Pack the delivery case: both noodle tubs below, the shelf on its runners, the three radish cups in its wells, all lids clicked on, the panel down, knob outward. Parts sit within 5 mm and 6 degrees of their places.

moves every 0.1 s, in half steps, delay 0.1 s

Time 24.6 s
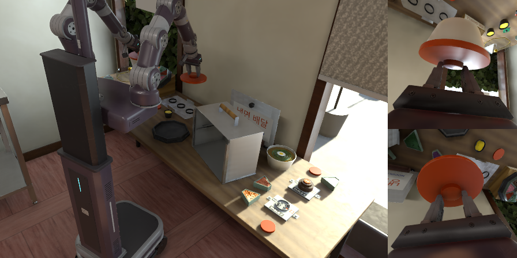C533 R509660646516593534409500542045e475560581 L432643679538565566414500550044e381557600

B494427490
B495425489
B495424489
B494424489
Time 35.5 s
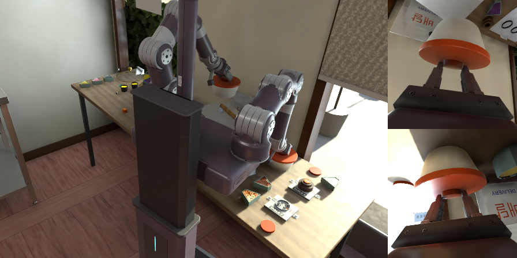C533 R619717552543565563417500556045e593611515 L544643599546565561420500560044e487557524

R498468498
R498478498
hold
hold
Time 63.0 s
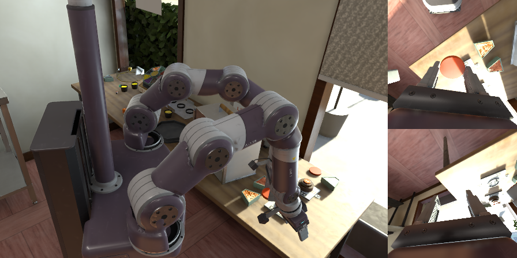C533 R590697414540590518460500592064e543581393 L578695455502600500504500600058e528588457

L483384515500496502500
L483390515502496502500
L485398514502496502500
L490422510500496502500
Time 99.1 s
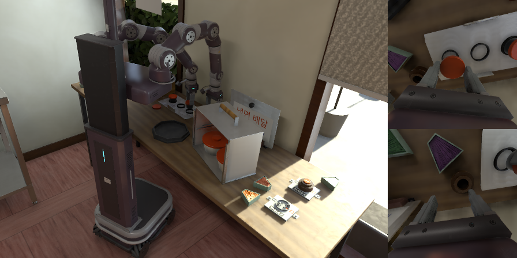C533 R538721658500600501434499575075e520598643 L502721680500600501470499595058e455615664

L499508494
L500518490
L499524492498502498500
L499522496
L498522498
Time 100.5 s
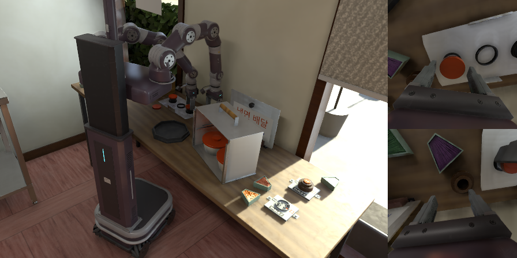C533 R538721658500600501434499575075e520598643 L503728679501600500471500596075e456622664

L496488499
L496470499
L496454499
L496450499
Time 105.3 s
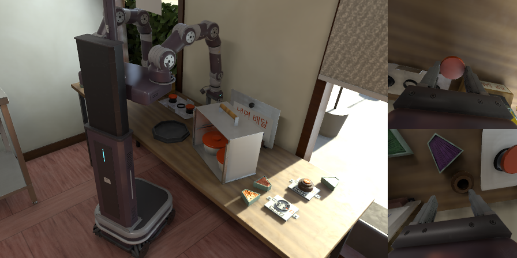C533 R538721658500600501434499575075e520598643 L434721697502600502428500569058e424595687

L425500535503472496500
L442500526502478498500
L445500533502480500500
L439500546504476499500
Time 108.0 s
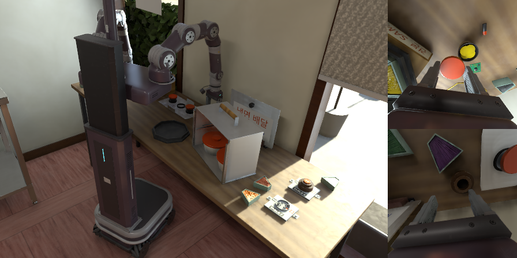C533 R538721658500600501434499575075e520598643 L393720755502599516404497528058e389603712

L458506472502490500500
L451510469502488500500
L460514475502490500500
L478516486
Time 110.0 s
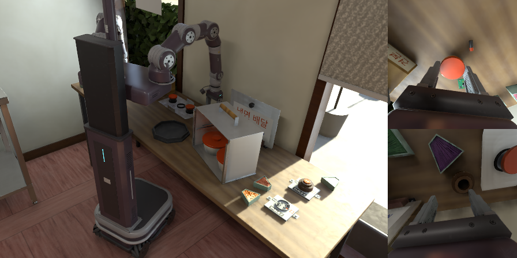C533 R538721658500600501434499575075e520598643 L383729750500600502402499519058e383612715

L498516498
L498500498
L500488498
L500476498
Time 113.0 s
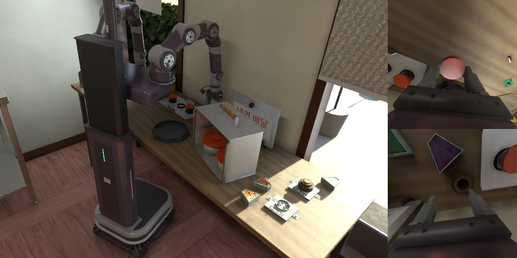C533 R538721658500600501434499575075e520598643 L422713712500600502418499558058e413589696

L569498464500524498500
L589500455500530498500
L604500453500534500500
L609500456500532500500
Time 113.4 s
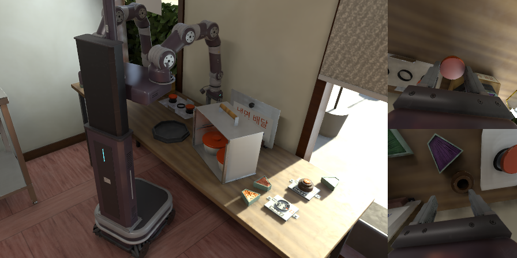C533 R538721658500600501434500575075e520598643 L436713704500600502430499571058e424589688

L612498465498528498500
L608498475498524498500
L594498486498518498500
L578500496500510498500
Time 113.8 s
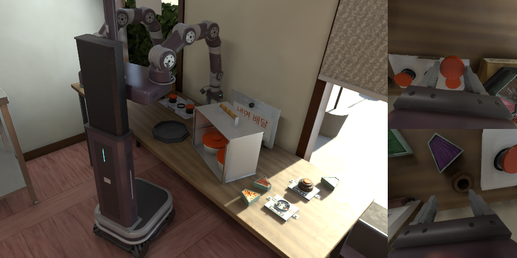C533 R538721658500600501434499575075e520598643 L459713696500600502446499584058e437592679

L568500504500506498500
L568502506500506498500
L578512508500506498500
L582524508500504498500
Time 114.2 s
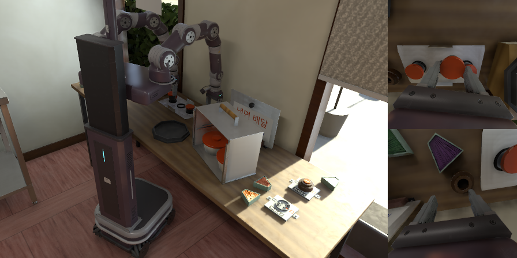C533 R538721658500600501434499575075e520598643 L475714696500600502451499587058e443598677

L560532507
L528532503
L506520501
hold
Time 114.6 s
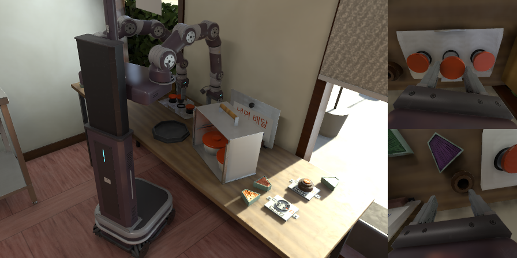C533 R538721658500600501434499575075e520598643 L487720697500600501453499588058e449608676

hold
hold
hold
hold
hold
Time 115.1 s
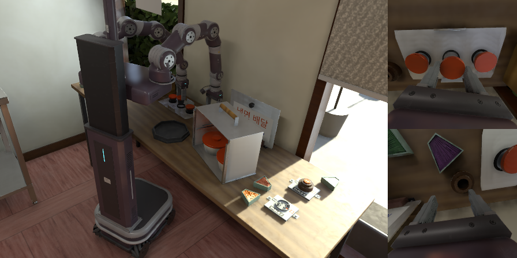C533 R538721658500600501434499575075e520598643 L488721697501600502453499588058e449609676

L496496501
L494496501
hold
hold
L498498500
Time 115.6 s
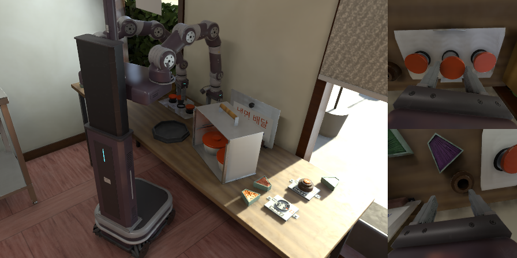C533 R538721658500600501434499575075e520598643 L487721697501600502453499588058e448609676

L498500500
L499508496500500498500
L501518492
L501522494
L498522498498500498500
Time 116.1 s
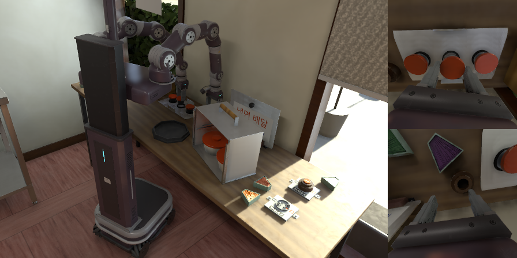C533 R538721658500600501434499575075e520598643 L487723697501600502453499588058e449611676

L498520500
L498516500
L498508498
hold
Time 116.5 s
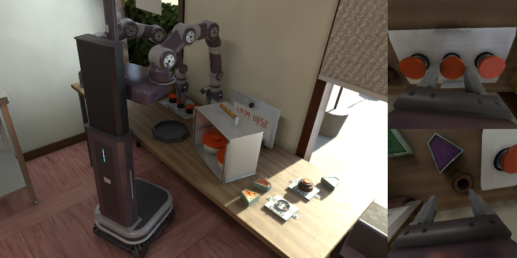C533 R538721658500600501434499575075e520598643 L488728697502600501453500588058e449615676

hold
hold
R494480501500498500500 L496502499500500500518
R487464504500494500496 L496498499
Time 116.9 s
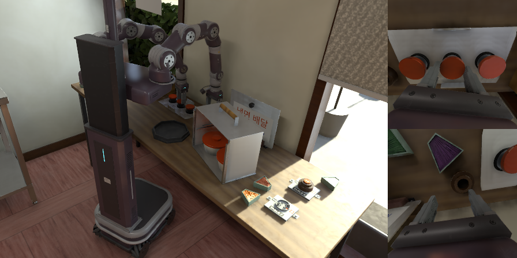C533 R538721658500600501434499575075e520598643 L488728697502600501453500588060e449615676

R468460510500482500500 L494482499
R449468515500470500496 L487462502
R440480520500464500500 L462452509500494500500
R438490519500462500497 L436450519500486500500
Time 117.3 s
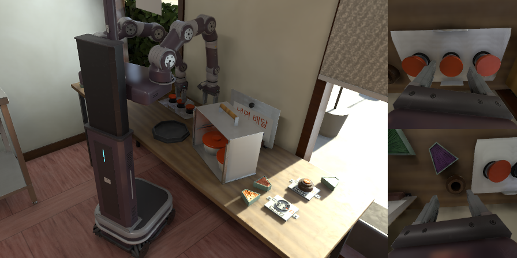C533 R531714661500600501423499564067e515591644 L486723697502600501453500588076e449612676

R440498520500462500500 L416454526500482500500
R442502520500462500496 L405456530500480500500
R442504520500462500500 L401458531500478500500
R442506518500462500497 L401460531500476502500
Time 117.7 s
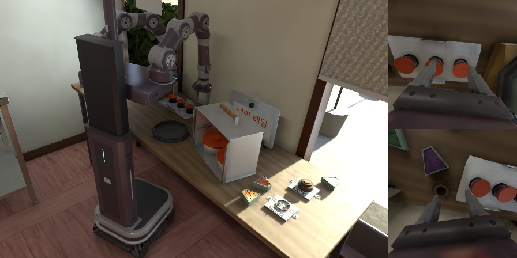C533 R519714666500600500409500541060e508590649 L469714703503600502441500581076e441598681

R442508518500462500500 L406462528500476502500
R442510518500462500496 L414466525500476502500
R444510518500462500500 L436474519500482502500
R446510519500462500497 L457484513500488502500
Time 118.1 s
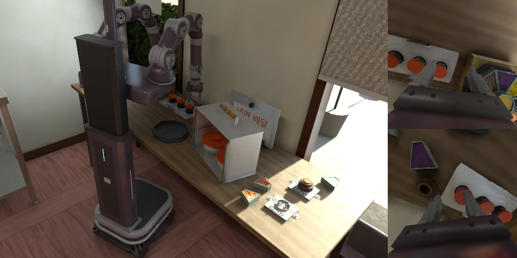C533 R507716670500600500401500515053e500591655 L451707709503600502429500570076e429588686

R446510519502462500500 L479492504
R446510519502464500497 L492496501
R446512519500464500500
R446512519500462500496
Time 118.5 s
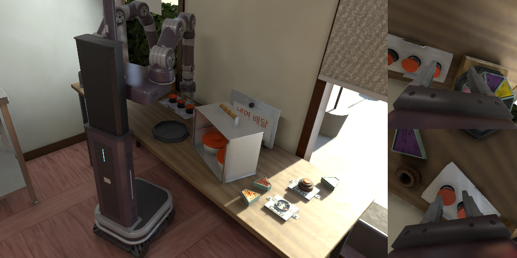C533 R496719674501600501401501488047e491593660 L447706710502600502426500568076e426586687

R444512518500462500500
R444512518500462500497
R444510518500462502500
R444512516500464502497
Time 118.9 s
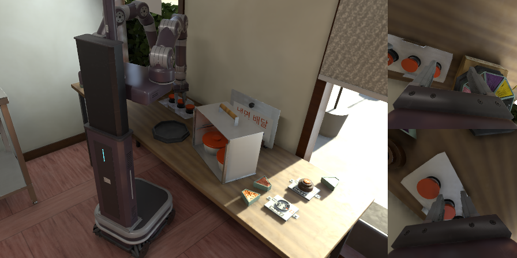C533 R484721679501600500408501461040e482596664 L447706710502600502426500568076e426586687

R448512517502466500500
R452510516502468500500
R463506512500474500500
R474504508500484500500
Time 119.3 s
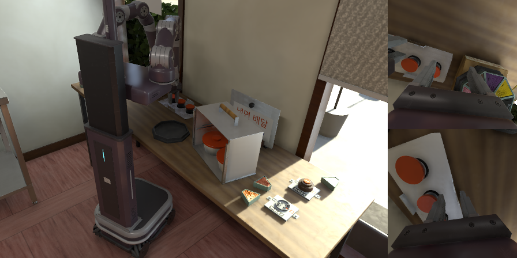C533 R474724683500600500420500440037e473598667 L447706710502600502426500568076e426586687

hold
R496500499500498500500
hold
hold
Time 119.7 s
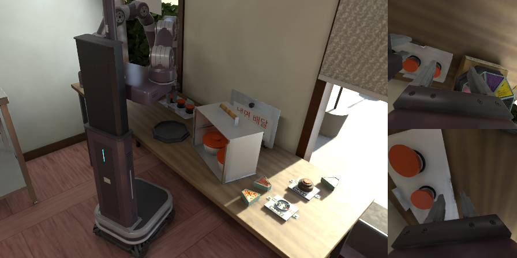C533 R472725683500600500423500436037e470599668 L447706710502600502426500568076e426586687

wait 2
R500498498 L500498498
R503498496
L503498496
hold
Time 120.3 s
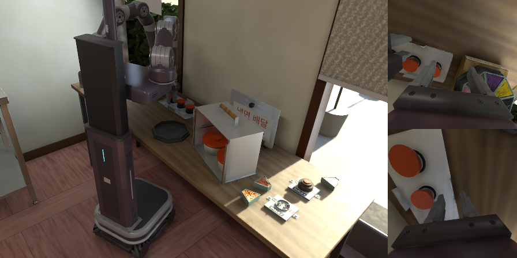C533 R472724683500600500423500436037e470599667 L447706710502600502426500568076e426586687

hold
hold
R498516498502500500497
R496532499502500500488
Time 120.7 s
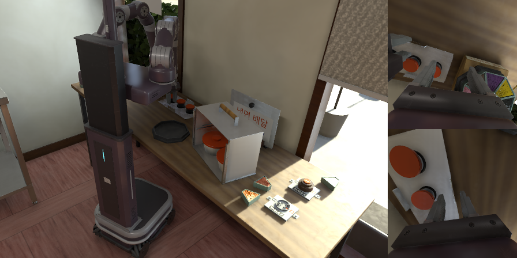C533 R472724683500600500423500436037e471599667 L448706710502600502426500568076e426586687

R496544499
R498544500500500500493
R498538498
R500528498500500500482
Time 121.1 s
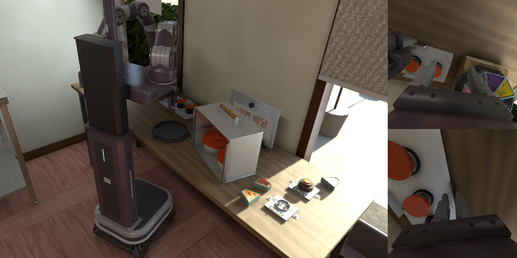C533 R471733683500600500423500436018e470607669 L448706710502600502426500568076e426586687

R500516498
R500510498
L500500500
hold
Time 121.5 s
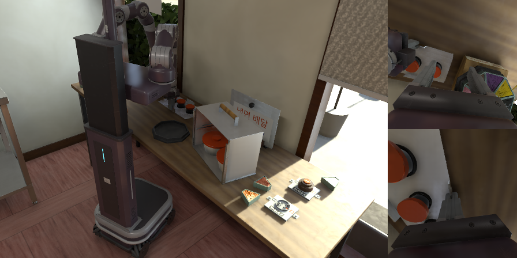C533 R471736684500600500423500436004e470610670 L447706709502600502426500568076e426586687

hold
hold
R499492496 L491482503500498500500
R501472494502498500500 L480464511500494500500
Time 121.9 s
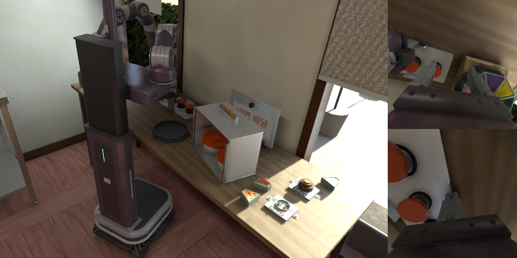C533 R471736684500600500423500436004e471610670 L447706710502600502426500568076e426586687

R501438492502492500500 L455450524500484500500
R504408487502484500500 L429446534500474500500
R508386477502476498500 L416450540500470500500
R513380472500470498500 L418458540500472500500
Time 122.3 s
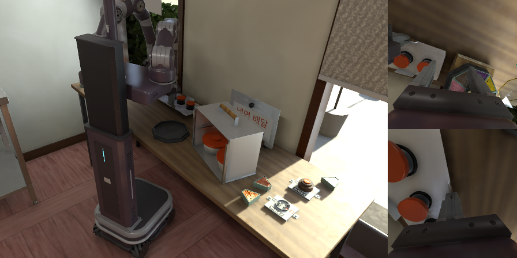C533 R472726682499600500427499431004e471600667 L439697715502600502420500560076e418578688

R515380470500468498500 L436472529500478502500
R515382470500468500500 L460484519500486502500
R515382470502468498500 L480492509
R516382468502468498500
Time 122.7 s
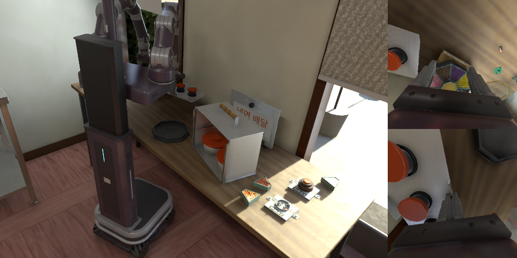C533 R474702676499600500444499417004e472577656 L426691722502600502411501546076e409574690

R514380468502468498500 L498498498502498500500
R513382470500468498500
R515386470500470498500
R515394474502472498500
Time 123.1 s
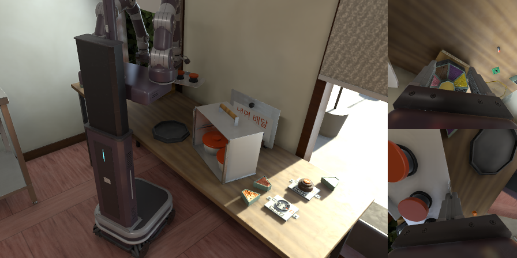C533 R477678669499600500465499406004e472559639 L425691722502600502411501545076e408573690

R512418480502480498500
R507446485502488498500
R503470492502494498500
hold
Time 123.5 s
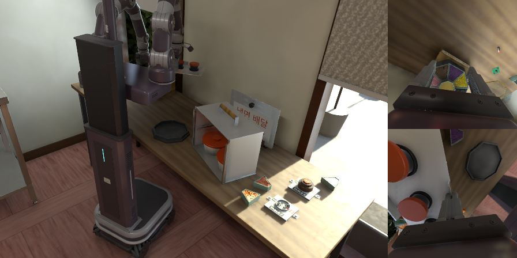C533 R479662665499600499480499402004e471549624 L425691722502600502411500545076e408573690

hold
hold
hold
B495498496
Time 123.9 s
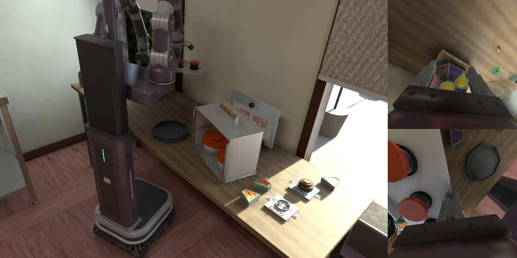C533 R479661665499600499481498402004e471549623 L425691722502600502411500545076e408573690

R500494498504500499500 B485496488
B474493478
B464490469
R498494489 B455488461
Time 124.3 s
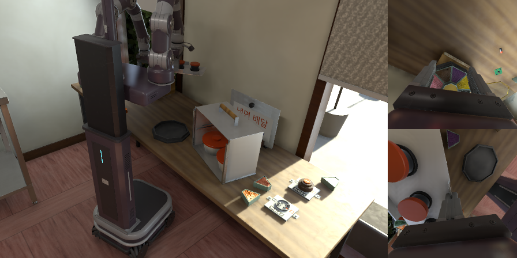C533 R480661659499600498478498403004e470549616 L428691718502600502412501548076e409573685

B446486454
R500496500506500499500 B440485449
B436484445
B433484443
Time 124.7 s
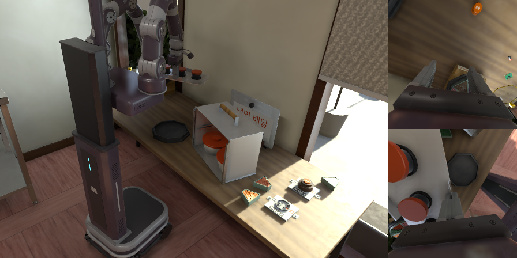C533 R480661628499600499466499406004e465549588 L436691693502600502419500558076e413573664

R498496500 B432483442
B433483443
B435484445
B440485449
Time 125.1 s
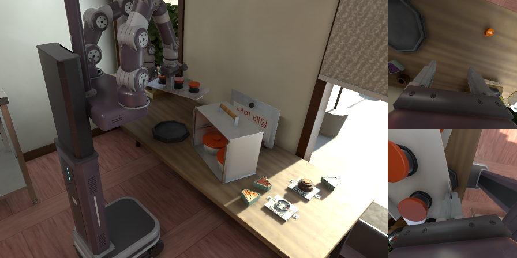C533 R474661589499600500451500413004e453549553 L441691661502600502430500571076e415573636

B447486455
R499494504503500496500 B455488461
B464491469
B474493477
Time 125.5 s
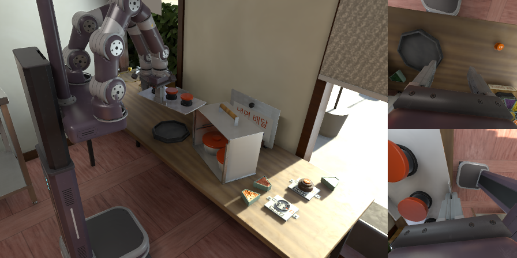C533 R465661559500600501439500421004e439549526 L442690634502600502440500580076e413574614

B485496487
hold
hold
hold
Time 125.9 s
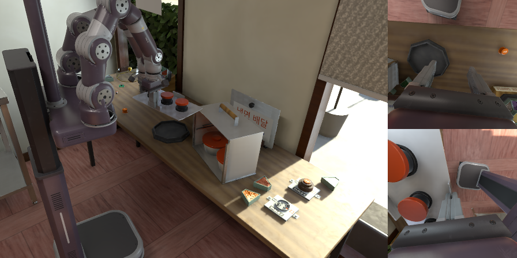C533 R460661549500600501436501423004e433549517 L441690626503600502443500582076e411574606

R500496502
hold
hold
hold
